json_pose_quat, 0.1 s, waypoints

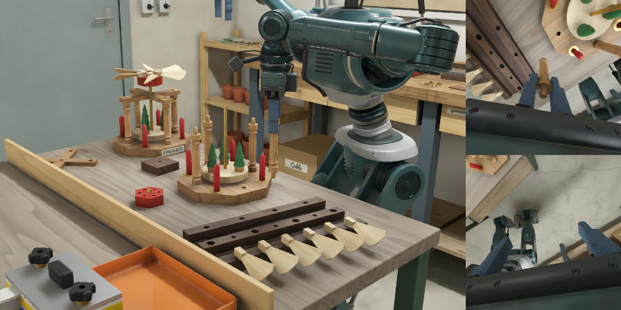R 305 -326 359, 0 0 -100, 0 -100 0, 110. L 379 355 183, 0 1 -100, -46 -89 0, 21. Base. Camera 787 1428 500, -27 -91 -32, -96 28 1
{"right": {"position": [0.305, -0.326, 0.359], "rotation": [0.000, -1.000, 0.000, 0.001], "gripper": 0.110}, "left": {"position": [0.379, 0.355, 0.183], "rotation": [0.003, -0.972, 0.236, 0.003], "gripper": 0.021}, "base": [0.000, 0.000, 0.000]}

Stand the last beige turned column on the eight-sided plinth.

{"right": {"position": [0.304, -0.325, 0.360]}, "left": {"position": [0.423, 0.309, 0.171], "rotation": [0.000, -0.968, 0.252, -0.002], "gripper": 0.000}, "base": [0.000, 0.000, -0.001]}
